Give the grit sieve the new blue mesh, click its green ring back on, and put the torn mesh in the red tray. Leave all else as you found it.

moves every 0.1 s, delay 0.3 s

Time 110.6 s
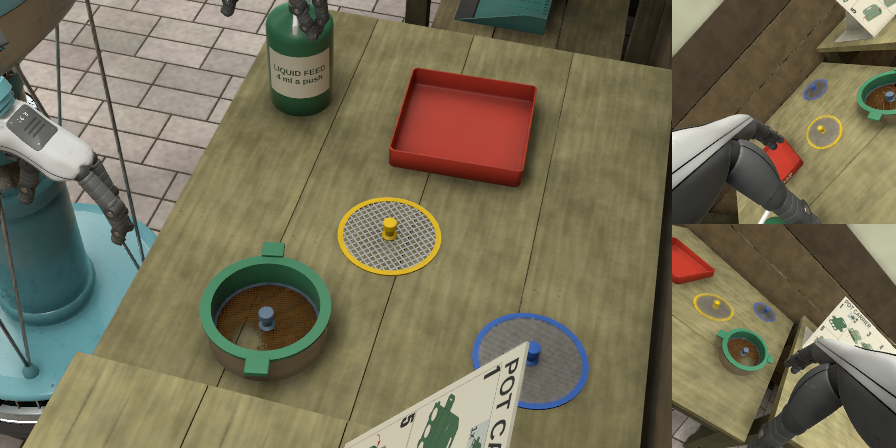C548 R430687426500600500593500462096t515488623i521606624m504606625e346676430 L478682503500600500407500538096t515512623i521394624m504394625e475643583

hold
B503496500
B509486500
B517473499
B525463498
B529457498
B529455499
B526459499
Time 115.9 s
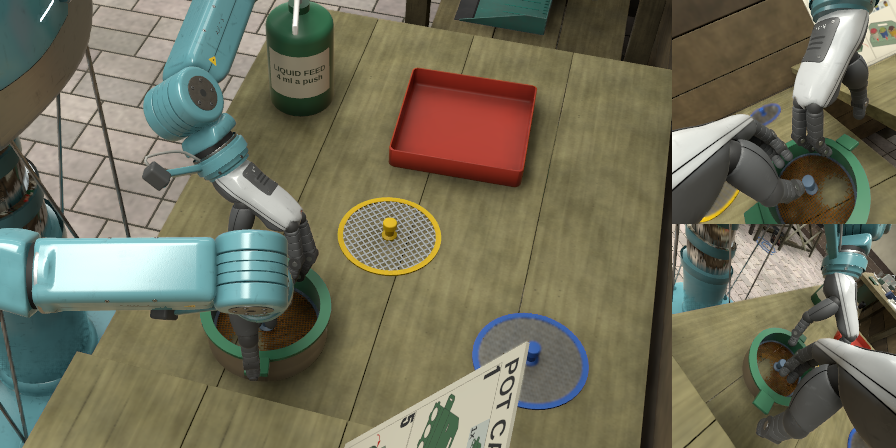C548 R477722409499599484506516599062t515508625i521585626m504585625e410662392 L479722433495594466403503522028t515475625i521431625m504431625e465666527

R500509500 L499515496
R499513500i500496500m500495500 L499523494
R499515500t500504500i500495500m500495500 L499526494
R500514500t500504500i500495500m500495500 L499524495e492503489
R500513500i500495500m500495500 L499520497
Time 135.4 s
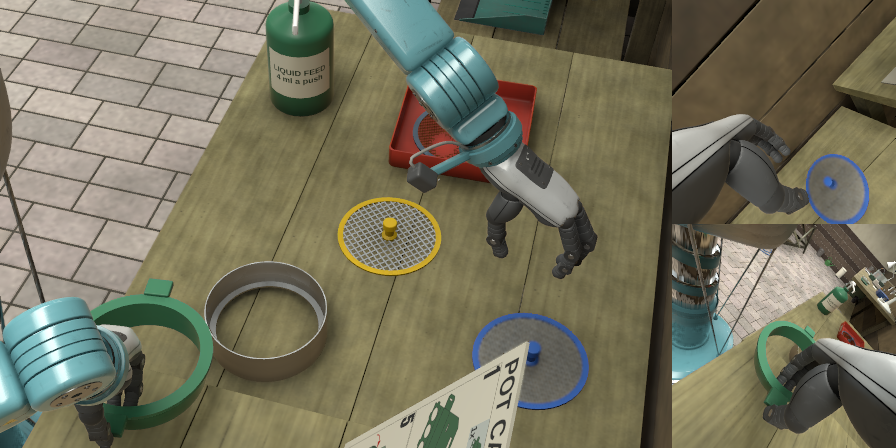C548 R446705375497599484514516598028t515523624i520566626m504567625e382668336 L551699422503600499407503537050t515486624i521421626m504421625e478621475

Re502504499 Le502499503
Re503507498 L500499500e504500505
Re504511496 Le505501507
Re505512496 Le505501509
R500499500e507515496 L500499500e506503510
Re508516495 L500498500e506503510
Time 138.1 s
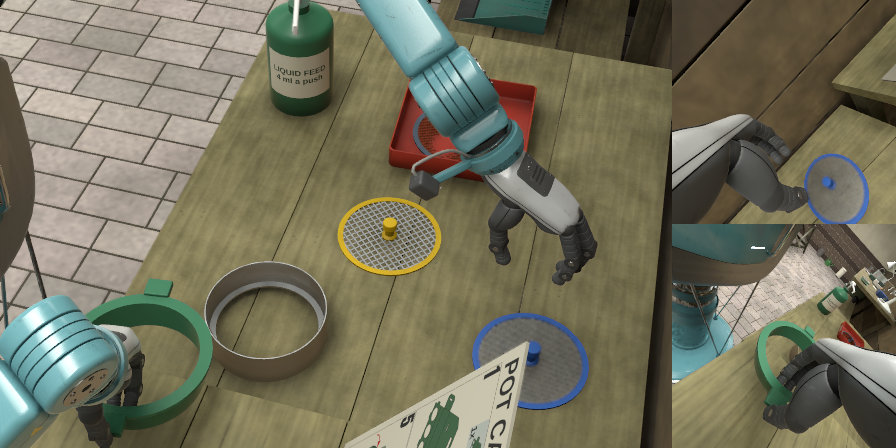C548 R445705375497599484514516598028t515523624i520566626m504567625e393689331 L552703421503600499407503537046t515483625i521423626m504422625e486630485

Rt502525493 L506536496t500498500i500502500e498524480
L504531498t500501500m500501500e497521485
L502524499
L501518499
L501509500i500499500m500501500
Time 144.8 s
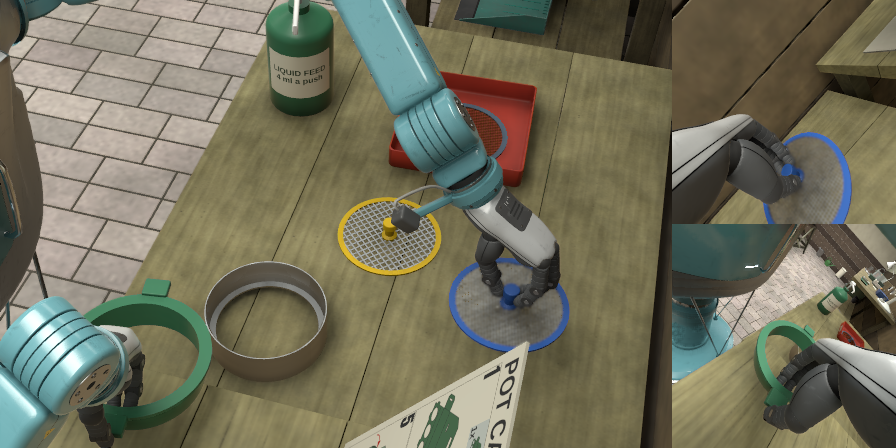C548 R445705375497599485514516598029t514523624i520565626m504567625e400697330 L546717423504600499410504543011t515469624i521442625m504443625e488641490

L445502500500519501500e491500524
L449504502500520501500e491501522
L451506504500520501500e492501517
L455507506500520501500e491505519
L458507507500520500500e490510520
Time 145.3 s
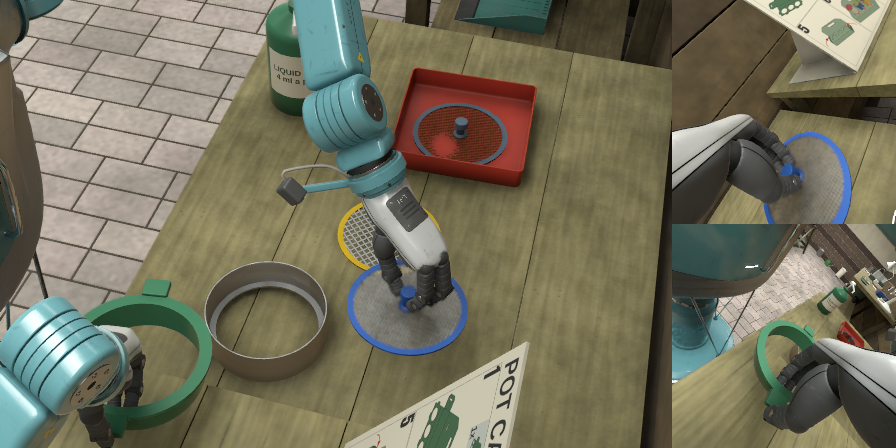C548 R446704375497599485514516598029t514523624i520565626m504567625e400697330 L516716422503600498429504570011t515469624i521442625m505443625e483640505

L459509508500520500500t501489497i499506498e491508517
Rt503525492 L459509508500520501500t501492498i499505499m500504498e492506513
L461508508500519501500e492507512
L463508508500517501500e493506510
L471506506500513500500e494507508
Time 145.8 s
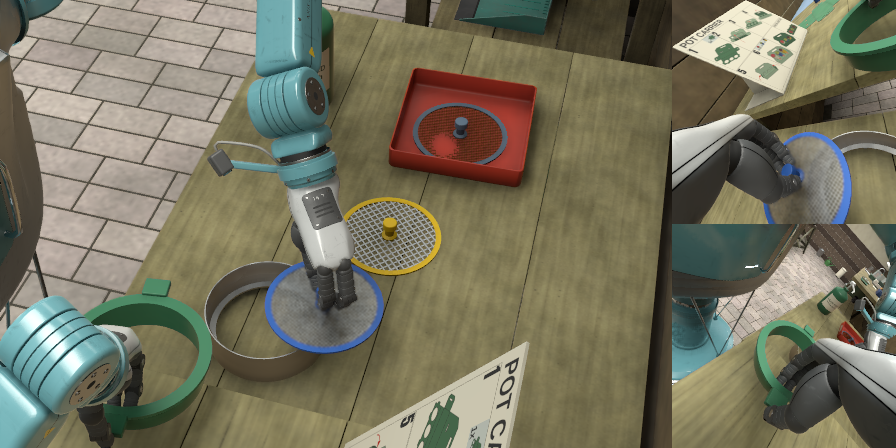C548 R445705375497599485514516598029t514523624i520565626m504567625e400697330 L493720425502600497459504591011t515469624i521442625m505443625e478643514

L480504504500509500500e495508506
L490502502500505500500
L497501500500502501500
hold
hold
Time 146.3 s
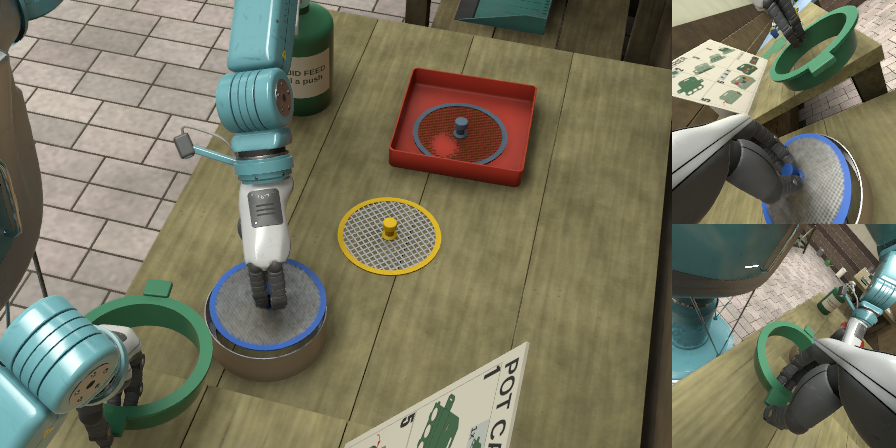C548 R446704375498599485514516598028t515523624i520566626m504567625e400696330 L478723428501600496482504598012t516469624i521442625m504443625e475646520

hold
L500501500
L500503500
L500506500
L501509500
L501511500
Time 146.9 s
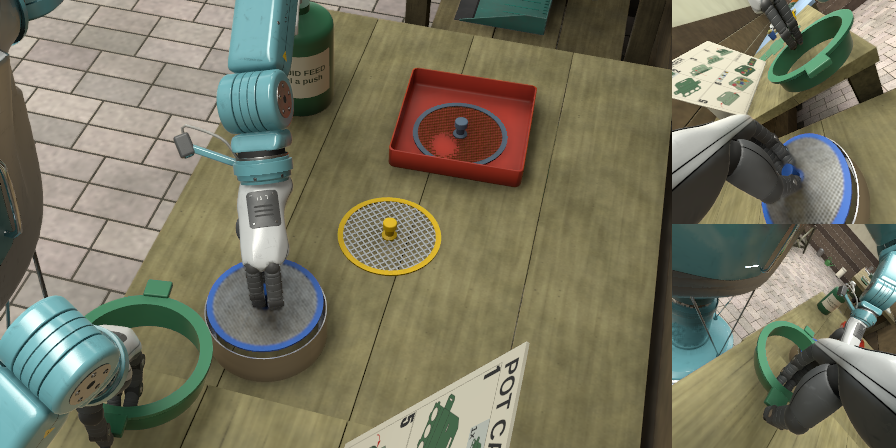C548 R446705375497599484514516598028t515523624i520566626m504567625e400696330 L478723428500600496483504598012t516469624i521442625m504443625e475647520

L500512500
L500513500
L500514500499500501500
L500514500
L500513500
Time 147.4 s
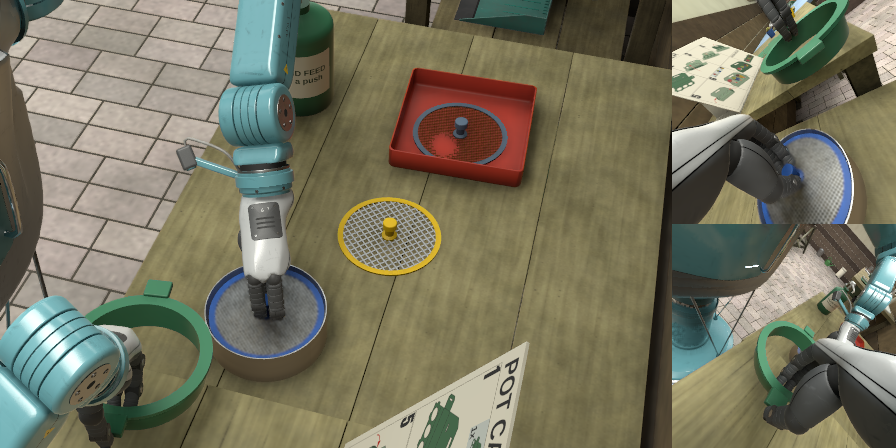C548 R446705375497599484514516598028t515523624i520566626m504567625e400696330 L478729428500600496483503598012t516469624i521442625m504443625e475649519

L500508500
hold
hold
Lt501493498i500504498m500503499
L501497500t500498500i500501500m500501500
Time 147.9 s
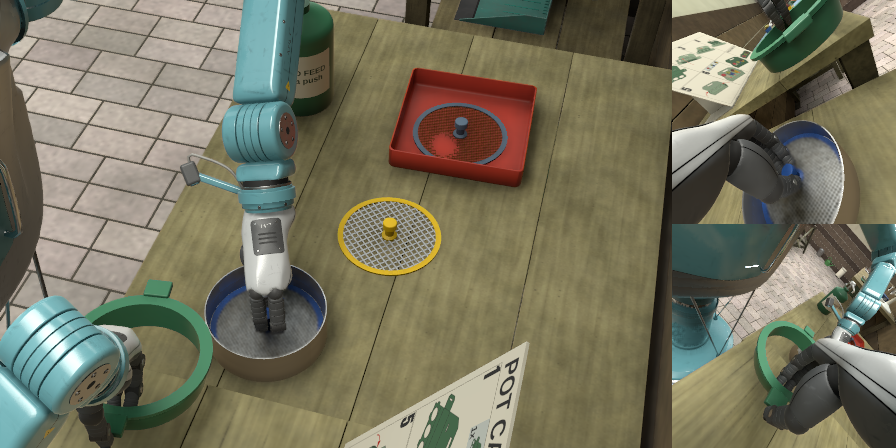C548 R446705375497599484514516598028t515523624i520566626m504567625e400696330 L478734428499600496483504598012t516469624i521442625m504443625e476653517

L500489500t500501500i500499500m500499500
R501500501 L500479501t500501500i500499500m500499500
R507501508e506495499 L501468502t500502500i500498500m500498500
R514502516e512489498 L501461505500501500500t500502500i500497500m500497500
R521503524501500500500e519482499 L503462516501503500500t500504500i500496500m500496500
R527504530e523477501 L504467529502506500500t500502500i500495500m500494500e473492530
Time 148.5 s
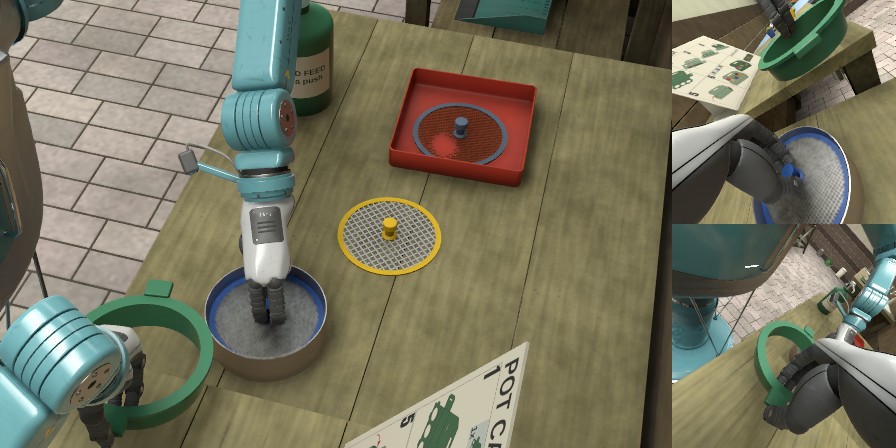C548 R447705377497599485514516598028t515523624i520566626m504567625e401696330 L478726428499600496483504598015t515471624i521440625m504442625e475648520

R530507534502500499500e526475504 L505473537503508500500t500499500m500495500
R531510536e526476509 L504479538503508500500t500499500
R531514535e524485519 L503485530502507500500t500499500m500498500
R531517533502500499500e520494527 L503489522501505500500
R528520531 L502495512
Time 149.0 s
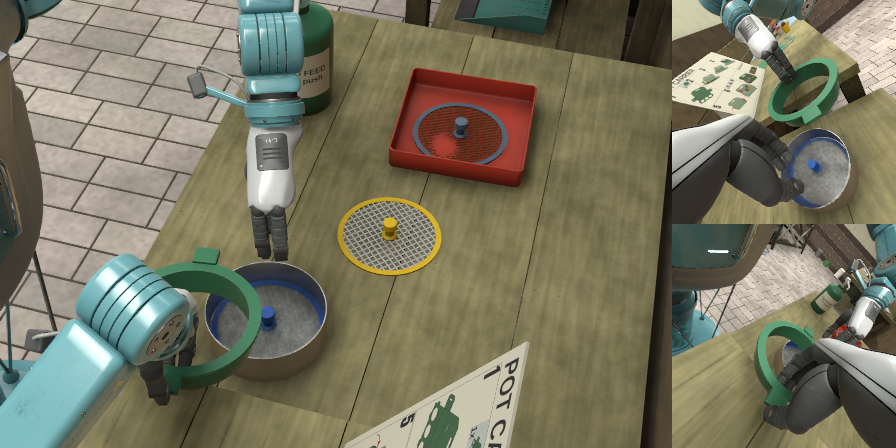C548 R460708392497599486513514598028t515523624i520566626m504567625e413684331 L480710443500600499493501600023t515473624i521435625m504435625e461645534

R524520528 L501498504501501500500
R518516522e510497520
R512511515501500499500e508493510
R507505507e504494503
hold
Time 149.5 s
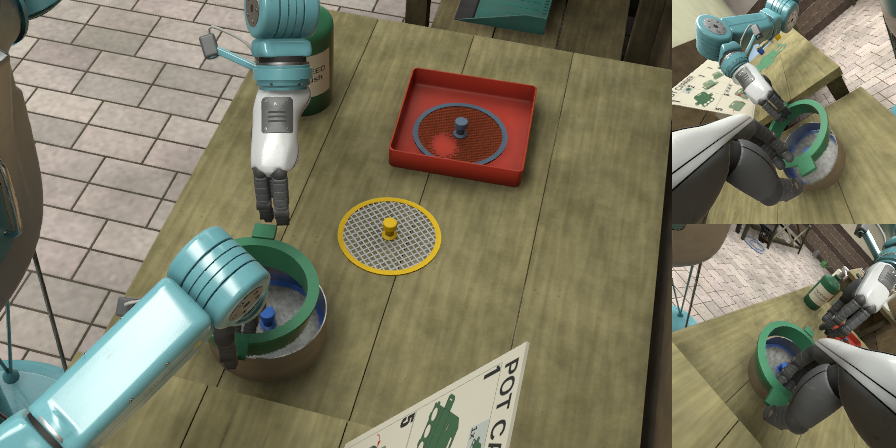C548 R473717407497599487513513598028t515523624i520566626m504567625e421682343 L481707449500600500497500600024t515473624i521434625m504434625e456646538

hold
hold
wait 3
R500499499
hold
hold
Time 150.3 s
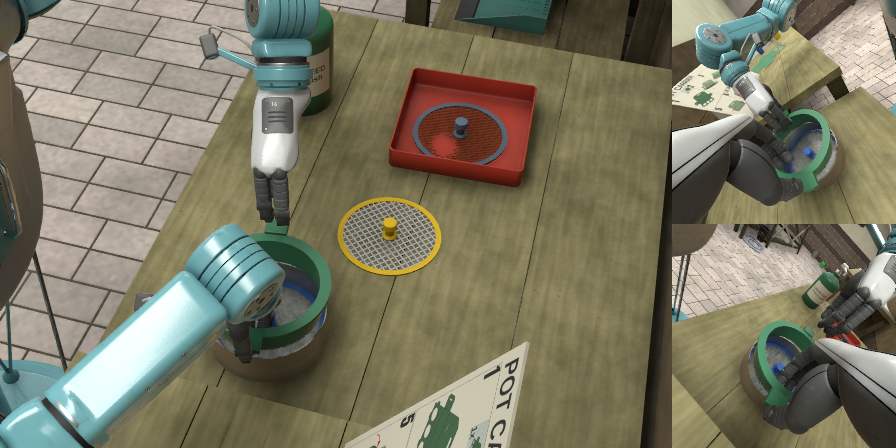C548 R475719409498599488514512598028t515523624i520566626m504567625e423680346 L481707449500600500497500600024t515473624i521434625m504434625e456646538

hold
R500502501 L500508500t500495500i500505500m500505500
R500504501e501497498 L500515500
R500506501e501496496 L500518500500499500500t500495500i500505500m500505500
R500508500e501497496 L500517500t500495500i500506500m500505500
R500510500 L499517500t500496500m500505500
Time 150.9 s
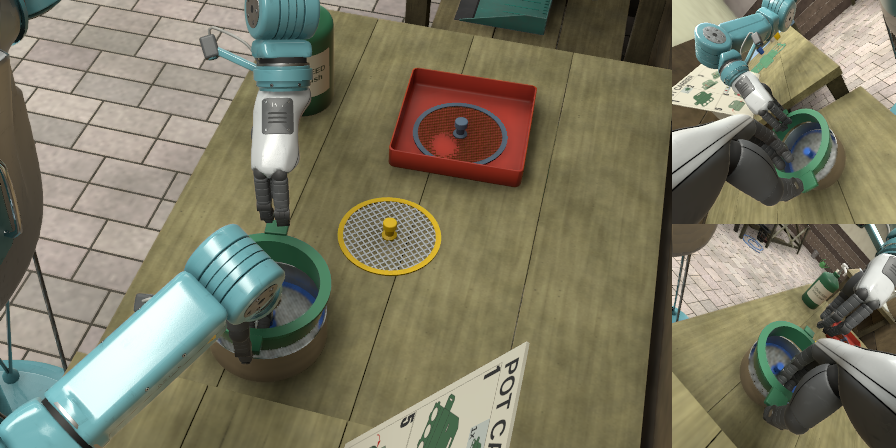C548 R475719409498599488514512598028t515523624i520566626m504567625e423680346 L481708449500600500497500600022t515472624i521435625m504435625e456646538

R500511500 L499518500t500496500
R500512500 L500518500t500496499i500503499m500502499
R500514500501500500500 L500517500t499498500i500501500m500501500
R500514500 L500516500
R500513499 L500515500i500499500
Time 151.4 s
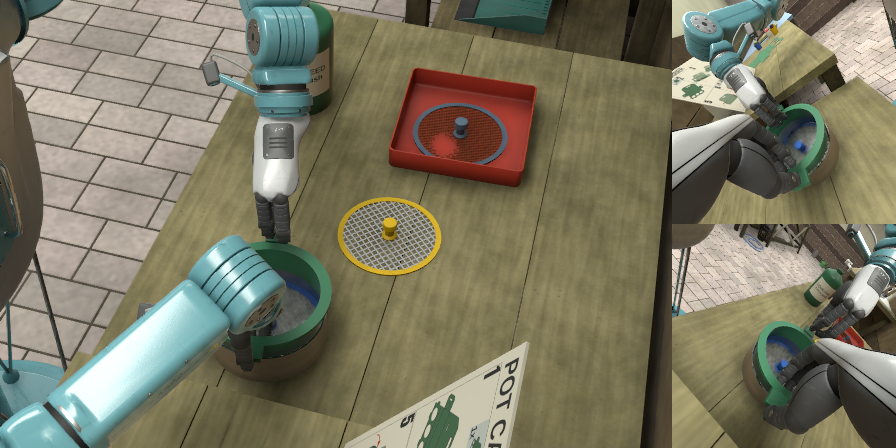C548 R476723409498599488514512598028t515523624i520566626m504567625e423680345 L480717449500600500497500600007t516465624i521443626m504443625e458647536

R500508500 L500509500
L500503500
hold
L500500500500499500500
hold
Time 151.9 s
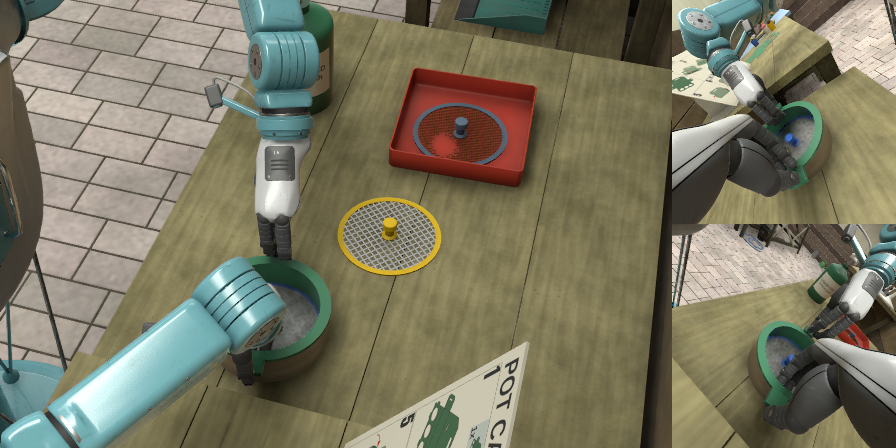C548 R475730409498599489514511598028t515523624i520566626m504567625e421683346 L481725449500600500497500600004t515463624i521444625m504444625e461648535

hold
hold
R500502500t503535488i500476491m500486494 L500502500
R500503500t504537487i500475490 L500504500
R500505499t504538486 L500505500
R499507499 L500506500
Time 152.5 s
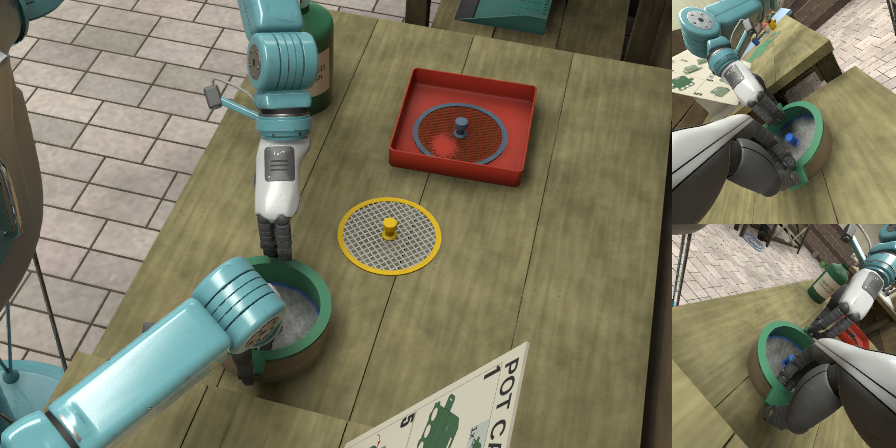C548 R475730410498599489514511598028t515523624i520566626m504567625e421683346 L481725449500600500496500600004t515463624i521444625m504444625e461648535

R499508499 L500508501
R499510499 L500510501t501500500
R499511499 L500511501
R498512499 L500513501
Rt504540484m500488495 Le501505499
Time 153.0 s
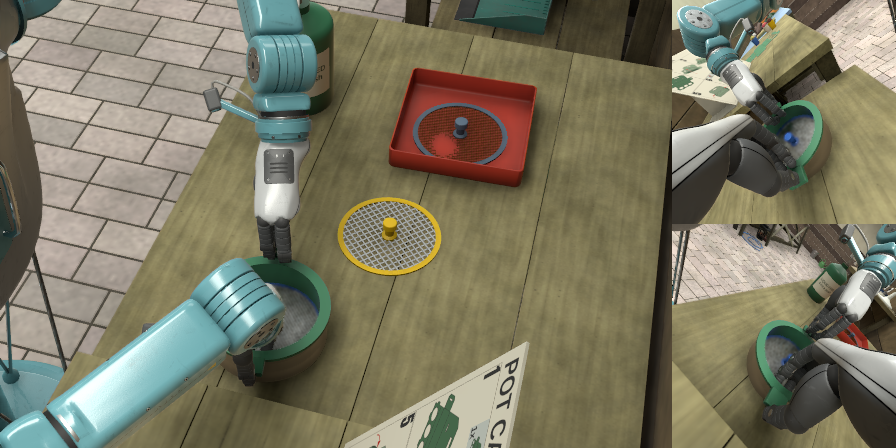C548 R476730410499599489514511598028t515522624i524564625m504566625e421683346 L480726449500600500496500600004t515463624i521444625m504444625e461648534

R499511499
R499507499 L500508502t501499500m500499500
R498504499 L500504502
R498500499 L500499501
R498497499 L499494501
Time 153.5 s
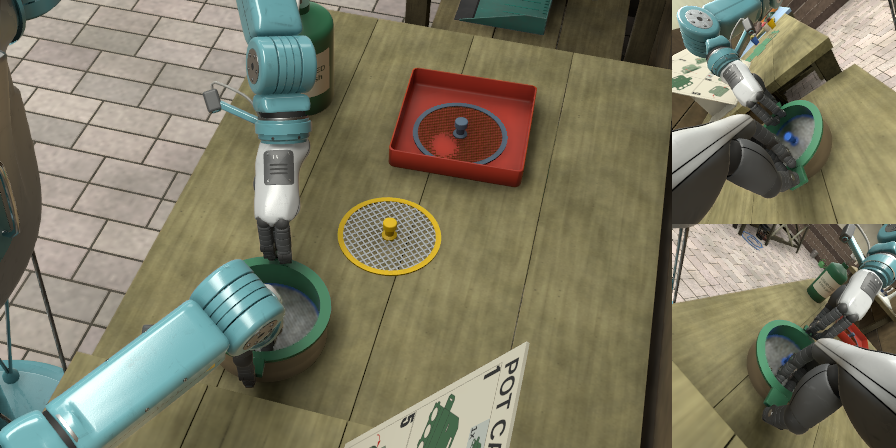C548 R476731410499599489514511598028t515522624i524564625m504565624e421683346 L480726449500600501496499600004t515463624i521444625m504444625e461648534

R499498499 L500489500
R500500500 L500488500
L500493500
hold
L500500500
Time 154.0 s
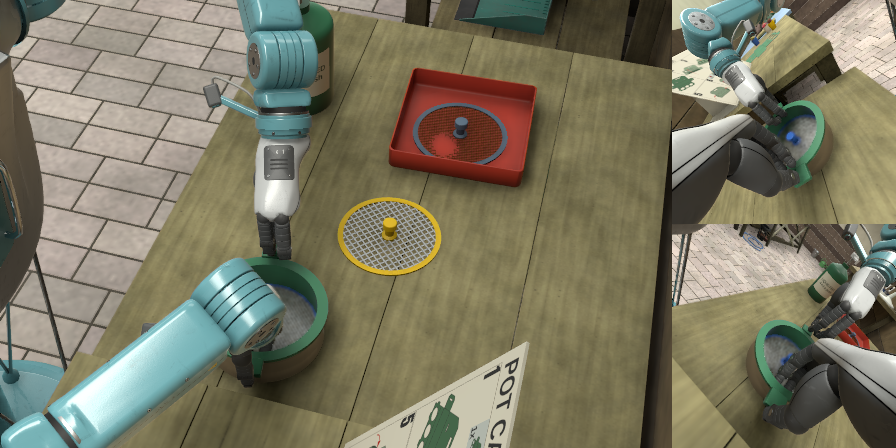C548 R475730409498599489514511598028t515522624i524564625m504566625e421683346 L480724449500600500496500600004t515462624i521444625m504443625e460648535

hold
L500500500
Rt502521495i497488496m500493498 L501498501t500507500i500494500m500494500
Rt500501500i500499500m500499500 L502493502t500512500i500488500m500488500
Rt500499500i501501500m500501500 L503490503t500517500i500484500m500484500
R500501500t500499500i501502500m500502500 L503489504i500487500m500488500
R500496499t500499500i501502500m500502500 L504488505m500493500
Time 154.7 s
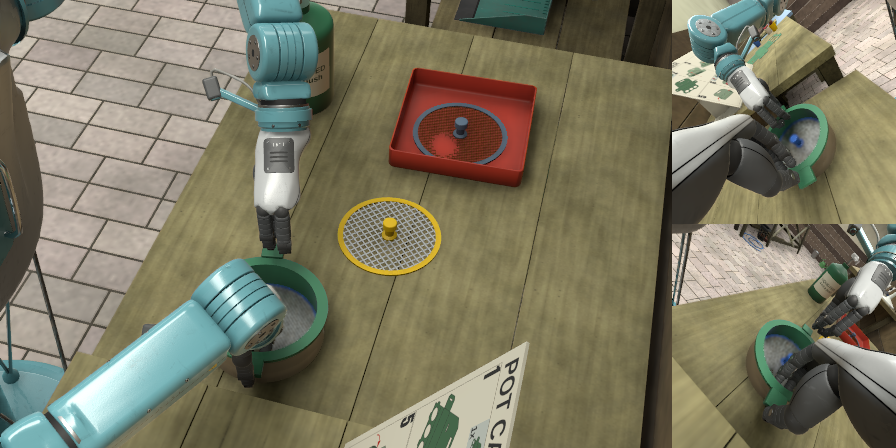C548 R475730409498599489514511598029t515522624i523564625m504566625e421683346 L481721449500600500496500600010t515465624i521441625m504440625e458648536

R500488500t500498500i500502500m500503500 L505486505
R500479500t500494500i499510500m500508500 L505484506
R500474499t500491500i498514500m500513500 L505483506
R500472496t500493500i498512500m500510500 L506483506
R499470493t500497500i498506500m500506500 L506485506
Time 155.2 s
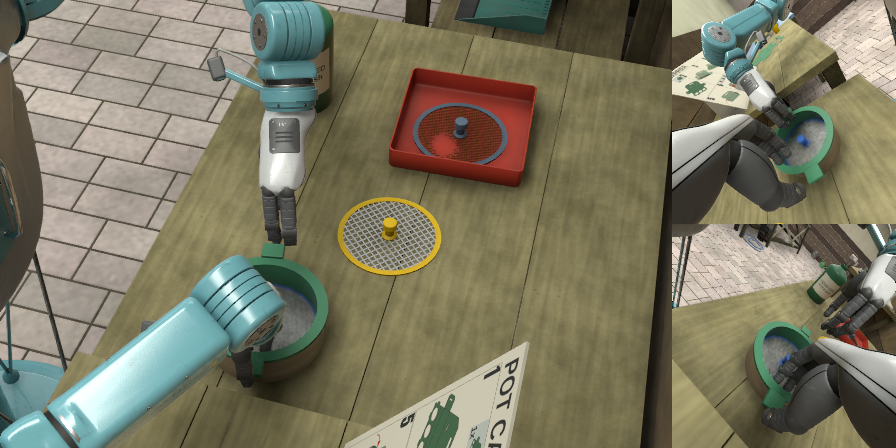C548 R475728409498599489514511598035t515519625i525567626m504569625e422682346 L483715451500600500496500600039t515480624i521426625m504426625e456647538

R498468490 L505487505
R498467486 L503489504
R498471486e501484487 L503491503
R498479489 L503492503
R499487494 L502494503
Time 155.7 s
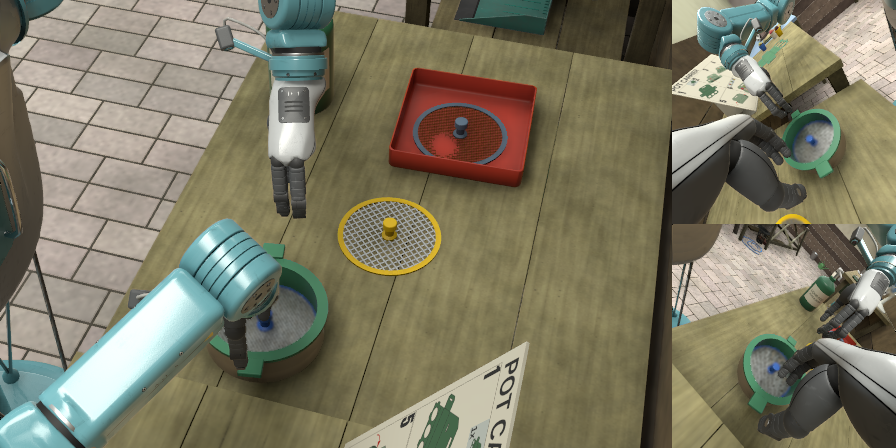C548 R475713407498599489514511598055t515511625i522581626m504581625e424676342 L485707454500600500496500600040t515480624i521426625m504426625e453647540

L501497501
hold
hold
R500500500
hold
